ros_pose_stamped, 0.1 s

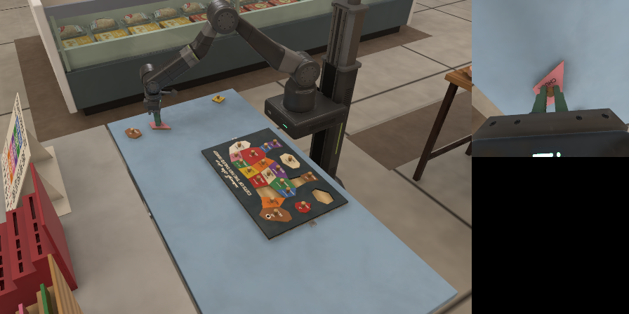R 671 -193 25, 0 0 -100, 43 90 0, 13. Base. Camera 1014 1163 945, -36 -68 -64, -88 48 -1
pose: {position: {x: 0.6710, y: -0.1931, z: 0.0247}, orientation: {x: -0.220, y: -0.976, z: -0.001, w: 0.001}}
gripper: {position: 0.0133}
base: {forward: 0.0000, left: 0.0000, turn_left: 0.000}

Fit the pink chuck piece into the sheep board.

pose: {position: {x: 0.6706, y: -0.1900, z: 0.0468}, orientation: {x: -0.220, y: -0.976, z: -0.001, w: 0.000}}
gripper: {position: 0.0001}
base: {forward: 0.0001, left: -0.0002, turn_left: 0.000}
